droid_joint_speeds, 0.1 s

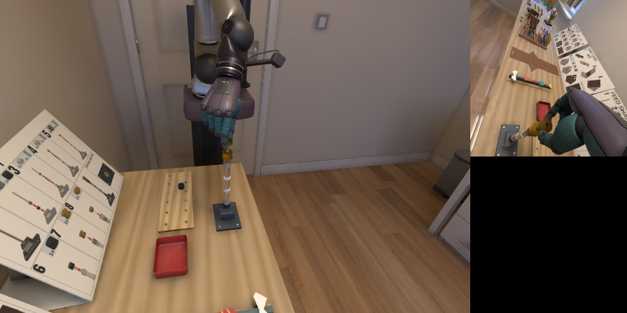R joints 5 13 12 110 137 -32 -116, 541 -2 258, 0 0 -100, 90 -44 0, 10, tips 15 29 125, 15 64 125, 7 45 64, -10 42 56, -22 41 51. Torso joints 655. Camera 1030 -80 533, -82 17 -54, 18 98 3

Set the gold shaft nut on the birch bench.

[0.06, -0.23, 0.07, 0.05, 0.21, -0.13, -0.20, 1.00, 0.000, 0.000, 0.000, 0.000, 0.000, 0.000, 0.000, 0.000, 0.000, 0.000, 0.000, 0.000, 0.000, 0.000, 0.000, 0.000]
